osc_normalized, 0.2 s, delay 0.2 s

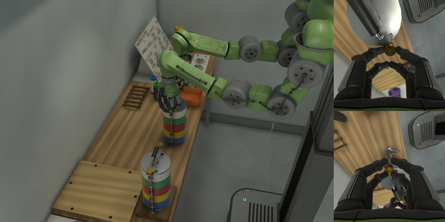R 565 -84 272, 1 2 -100, -95 31 -1, 6, tips 18 -11 147, 18 11 147, -18 11 147, -18 -11 147. L 581 83 260, 0 0 -100, -86 51 0, 21, tips 20 19 147, 18 -17 147, -18 -6 142, -18 6 142. Base. Camera 293 1244 1224, 19 -75 -63, -97 -24 -1

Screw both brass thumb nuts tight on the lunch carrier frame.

[0.004, -0.002, 0.064, 0.000, 0.000, 0.000, 0.91, 0.000, 0.000, 0.000, 0.000, 0.000, 0.000, 0.000, 0.008, -0.005, 0.000, 0.000, 0.000, 0.000, 0.004, 0.031, 0.000, -0.002, 0.009, 0.56, 0.000, 0.018, 0.000, 0.000, -0.022, 0.004, 0.000, -0.017, 0.004, 0.000, 0.018, 0.005, 0.000, 0.000, 0.000]
